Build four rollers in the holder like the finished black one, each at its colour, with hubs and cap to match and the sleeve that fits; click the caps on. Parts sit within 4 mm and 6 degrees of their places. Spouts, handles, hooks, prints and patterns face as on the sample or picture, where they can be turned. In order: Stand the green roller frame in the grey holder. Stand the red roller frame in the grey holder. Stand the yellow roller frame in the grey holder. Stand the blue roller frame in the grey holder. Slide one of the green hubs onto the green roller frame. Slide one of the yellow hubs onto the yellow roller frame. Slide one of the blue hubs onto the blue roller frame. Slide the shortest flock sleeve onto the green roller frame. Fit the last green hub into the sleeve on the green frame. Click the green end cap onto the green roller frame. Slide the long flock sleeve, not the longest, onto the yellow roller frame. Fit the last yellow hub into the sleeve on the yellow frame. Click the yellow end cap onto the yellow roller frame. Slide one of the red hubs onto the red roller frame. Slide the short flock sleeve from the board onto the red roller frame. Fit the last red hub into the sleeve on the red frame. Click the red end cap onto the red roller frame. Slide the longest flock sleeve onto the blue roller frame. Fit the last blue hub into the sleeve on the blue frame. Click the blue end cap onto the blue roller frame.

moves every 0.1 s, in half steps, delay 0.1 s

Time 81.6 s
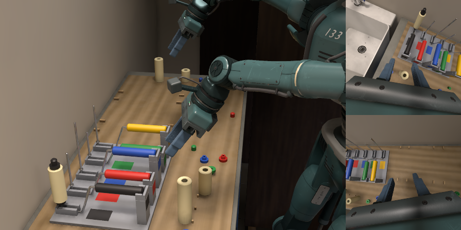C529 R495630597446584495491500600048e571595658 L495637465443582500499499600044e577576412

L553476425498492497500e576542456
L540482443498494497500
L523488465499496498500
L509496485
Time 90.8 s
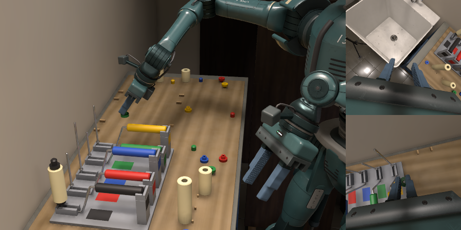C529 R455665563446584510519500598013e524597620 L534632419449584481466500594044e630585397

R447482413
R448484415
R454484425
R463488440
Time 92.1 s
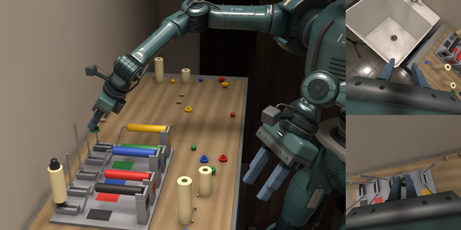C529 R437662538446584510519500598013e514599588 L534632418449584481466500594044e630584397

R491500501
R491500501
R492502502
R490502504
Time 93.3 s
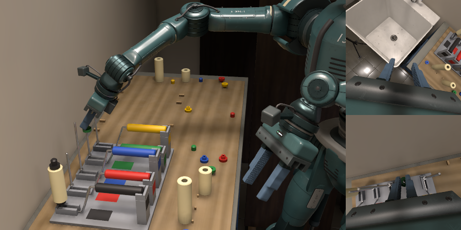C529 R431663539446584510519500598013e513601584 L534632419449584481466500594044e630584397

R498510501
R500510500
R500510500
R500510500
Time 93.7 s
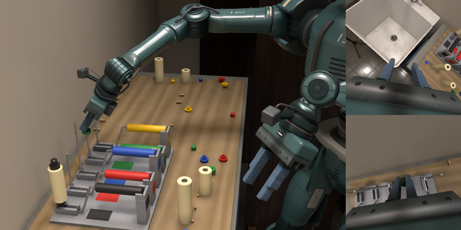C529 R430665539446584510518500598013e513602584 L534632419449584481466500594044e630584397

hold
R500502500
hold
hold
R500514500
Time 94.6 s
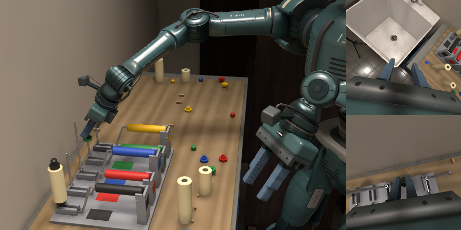C529 R430672540446584510519500598013e513606582 L534632419449584481466500594044e630584397

R502542499499500498500
R500530500
R500524500500500500515
R502514499
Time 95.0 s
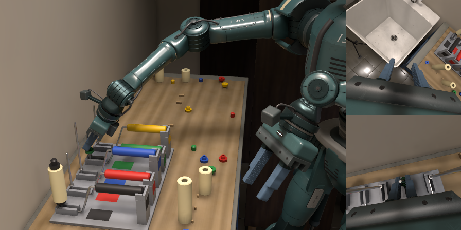C529 R430682539447584510519500598013e514611580 L534632418449584481466500594044e630584397

hold
hold
R498496501500500500512
R498480501
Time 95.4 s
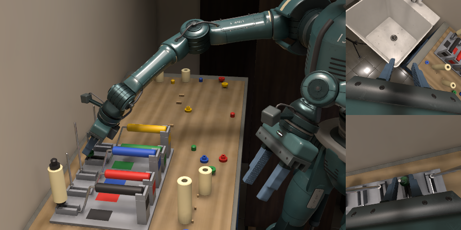C529 R431683539446584510519500598028e514612580 L534632418449584481466500594044e630584397

R498458501
R500428500500498500500e498452520
R502408499500494500500
R505404504500492500500
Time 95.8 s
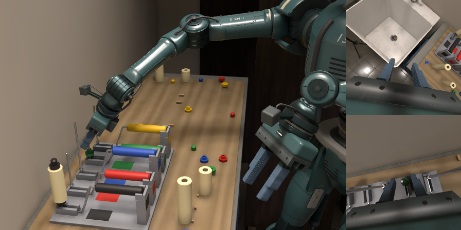C529 R431675539446584510518500598040e513607582 L534632418449584481466500594044e630584397

R515416512500492500500
R533436527500492500500
R552462543500490500500
R569490556500490500500
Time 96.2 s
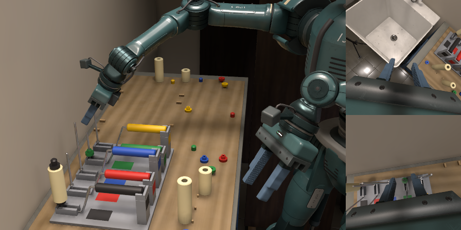C529 R434657542445584506512500599040e514596592 L534632418449584481466500594044e630584397

R579508564502490499500
R583520567501490497500
R583524567499490498500e547502596
R583526567500490500500e552504588
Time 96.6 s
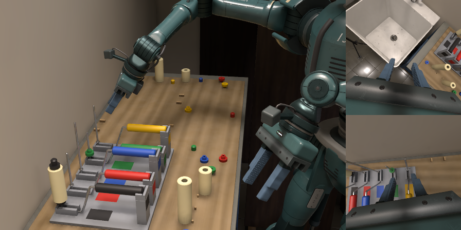C529 R451657555445584502504500600040e521594614 L534632418449584481466500594044e630584397

R581528568500490500500
R578528570499490498500
R577528572501488497500
R575528576502488499500
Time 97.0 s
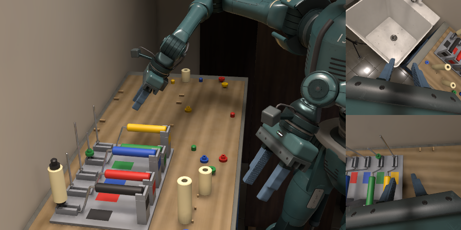C529 R468662569445584498496500600040e534597633 L534632418449584481466500594044e630584397

R570528577500488500500
R567530579500488500500
R566530581500488500500
R565530582500488500500
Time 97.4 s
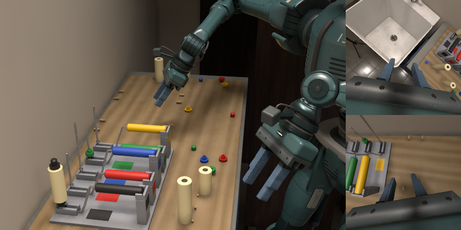C529 R484668585446584493487500599040e555603649 L534632419449584481466500594044e630584397

R560530583500488500500e622524535
R557532585501486497500e621520525
R553532587501486497500
R552534588500486500500
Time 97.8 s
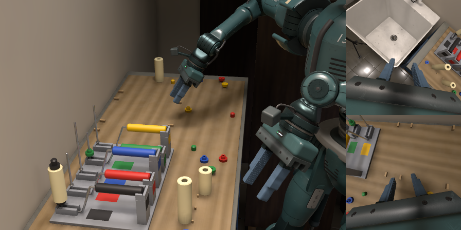C529 R497675603447584487478501597040e581608657 L534632419449584481466500594044e630585397

R547530581500486500500
R536524567502490499500
R524516546502494499500
R513508525500496500500
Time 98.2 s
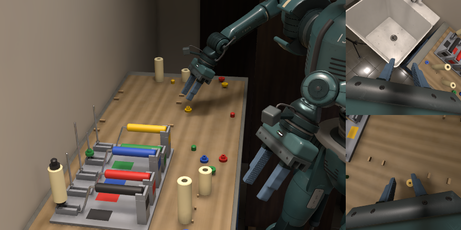C529 R508682620448584482469501595040e598605657 L534632419449584481466500594044e630584397

hold
hold
hold
hold
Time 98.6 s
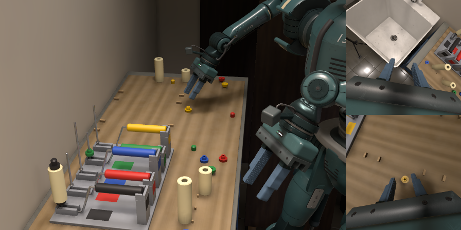C529 R509683623449584482467501594040e601604657 L534632418449584481466500594044e630584397

R496516498500500500481e493512500
R492534495
R491542496
R492540495
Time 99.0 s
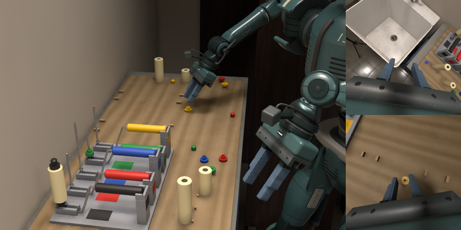C529 R508687623449584481467501594024e598605657 L534632419449584481466500594044e630584397

R496534498
R500528500
R500516500
hold
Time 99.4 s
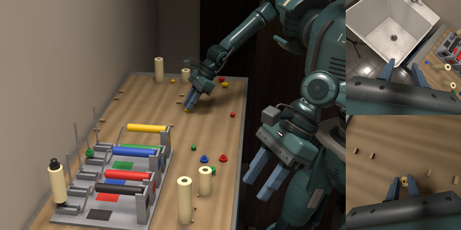C529 R507694622449584482467501594021e593607658 L534632419449584481466500594044e630584397

hold
R501500502500500500479
hold
R500500500
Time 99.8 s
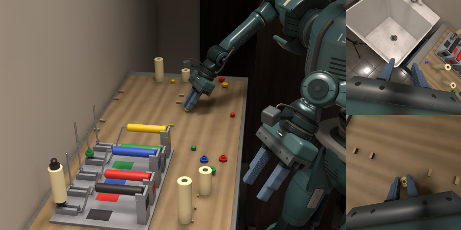C529 R507694622449584482467501594013e593607658 L534632418449584481466500594044e630584397

hold
R500496500
R500484500
R499470498
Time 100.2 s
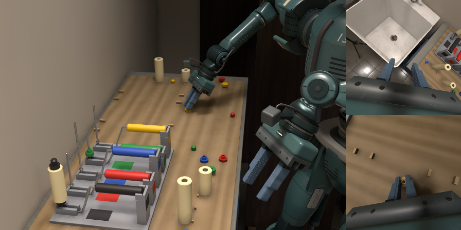C529 R507694622449584482467501594013e593607658 L534632419449584481466500594044e630584397

R493464493
R483466484
R465466465
R447464448
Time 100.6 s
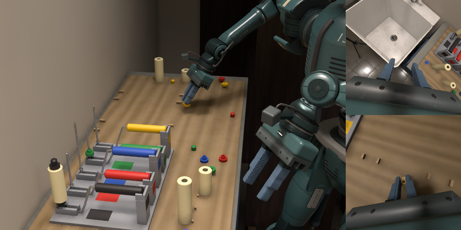C529 R505686620449584482467501594013e594606658 L534632419449584481466500594044e630584397

R436462438e427510495
R433458436e423506493
R434458435501500502500
R434458435
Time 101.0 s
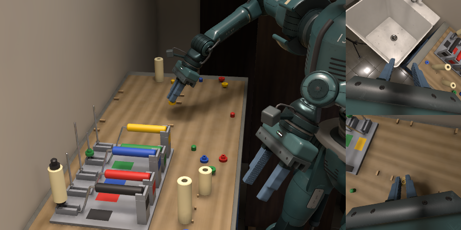C529 R491678607449584482467501594013e580607657 L534632419449584481466500594044e630584397

R433458433
R433458433
R433458433
R433458433
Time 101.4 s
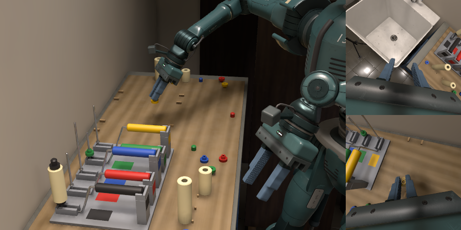C529 R477669593448584482467500594013e561604652 L534632419449584481466500594044e630584397

R434458435e423472451
R434458435
R433458436
R434460435
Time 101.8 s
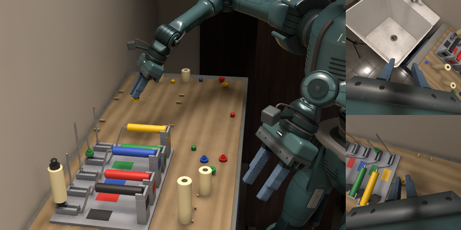C529 R462659578448584482467500594013e544599642 L534632419449584481466500594044e630584397

R433458433
R434458435
R442464444
R452474452
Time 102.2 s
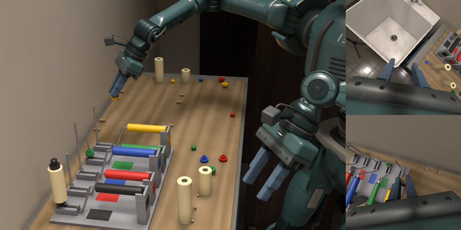C529 R448650564449584482467500594013e530594628 L534632418449584481466500594044e630584397

R462492469e474490457
R472508482
R484510493
hold
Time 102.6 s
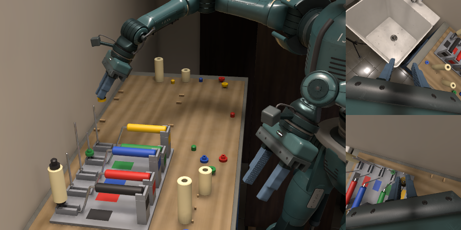C529 R440649558448584482467500594013e524593618 L534632418449584481466500594044e630584397

hold
hold
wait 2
R495500499
R491500496
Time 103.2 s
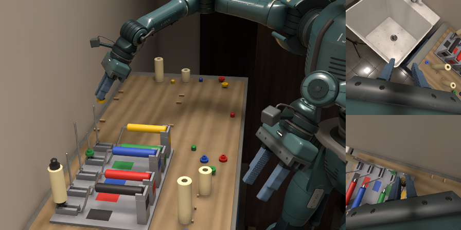C529 R440649558448584482467500594013e523593618 L534632419449584481466500594044e630584397

R491500496
R491500496
R489502497
R489502497
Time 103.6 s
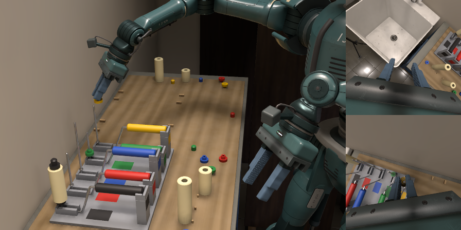C529 R438649558448584482467500594013e522593616 L534632418449584481466500594044e630584397

R491502496
R489500497
R489502497
R492504498
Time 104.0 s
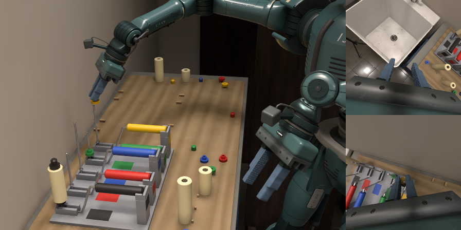C529 R435650557448584482467500594013e521594614 L534632418449584481466500594044e630584397

R493506497
R496508498
R497510499
R500510500
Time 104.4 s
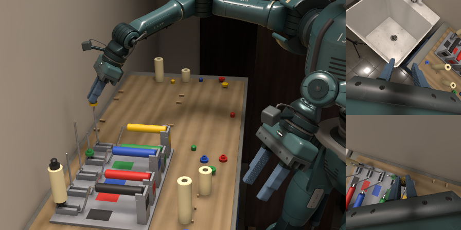C529 R434651557448584482467500594013e521594612 L534632418449584481466500594044e630584397

R500512500
R500512500
hold
hold
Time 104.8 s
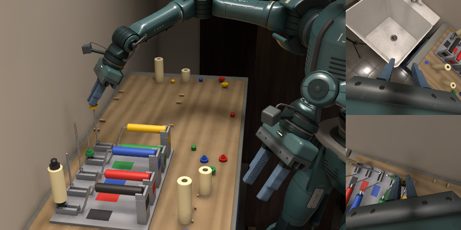C529 R434654557448584482467500594013e520595612 L534632418449584481466500594044e630584397

hold
R500516500
R500534500
R501558502
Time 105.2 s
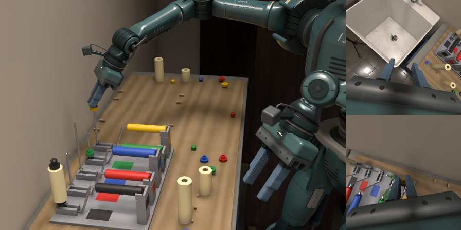C529 R434656557448584482467500594013e520596612 L534632418449584481466500594044e630584397

R501574502
R502584499499500498500
R502582499
R502568499e496522486
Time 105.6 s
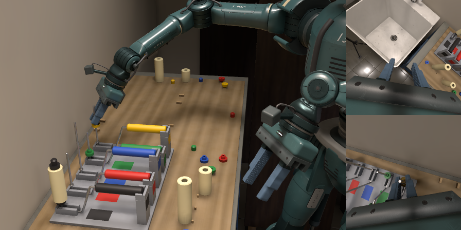C529 R434672557449584482467500594013e519602610 L534632419449584481466500594044e630584397

R501552502
R500536500
R500526500500500500515
R500514500
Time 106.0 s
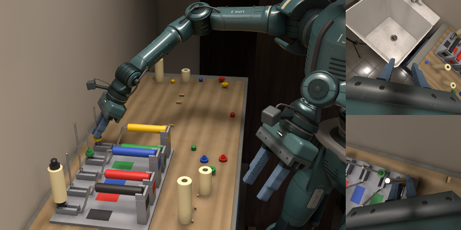C529 R434682557449584482467500594013e518607607 L534632418449584481466500594044e630584397

hold
hold
R500496500500500500512
R500480500
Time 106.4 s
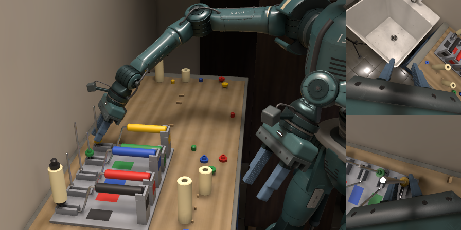C529 R434683557449584482467500594032e518608607 L534632418449584481466500594044e630584397

R500462500
R505450501
R516448500500502500500
R539454499500508500500
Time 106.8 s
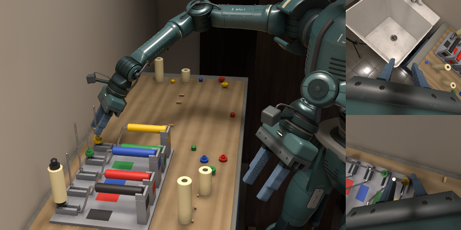C529 R435675557448584482467500594040e519605609 L534632418449584481466500594044e630584397

R568460500500514500500
R587464501500516500500
R594464501500518500500
R599464501502520499500e525474536
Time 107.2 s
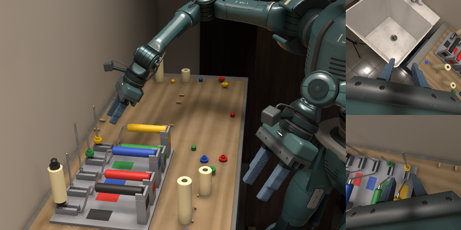C529 R450667557447584487477500597040e523599618 L534632419449584481466500594044e630584397

R600464499502520499500
R600466499500520500500
R600468499499520498500
R602472498501522497500
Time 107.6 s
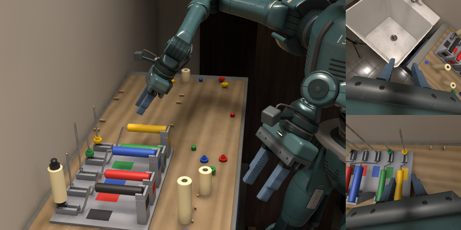C529 R472659556445583495492500600040e528595626 L534632418449584481466500594044e630585397

R604478493502524499500e497484495
R603490488500528500500
R603504484499530498500
R596524477501534497500
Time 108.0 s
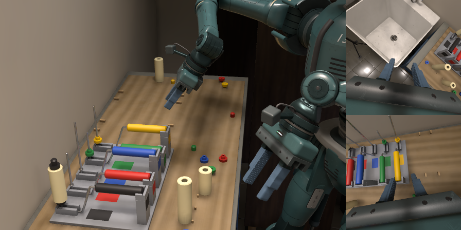C529 R494655554445583505510501599040e528592625 L534632418449584481466500594044e630584397

R586542468501536497500
R575560461502536499500e446528392
R562572460502536499500e455542384
R551578464499534498500e470554397
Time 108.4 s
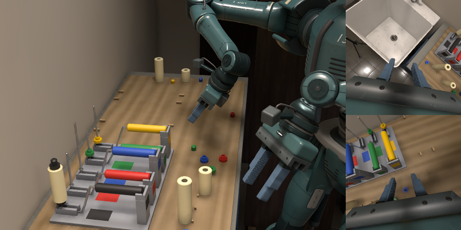C529 R512665547448583519535500593040e518596608 L534632418449584481466500594044e630584397

R542578469499528498500
R525566483500516500500
R510550494
R503526498
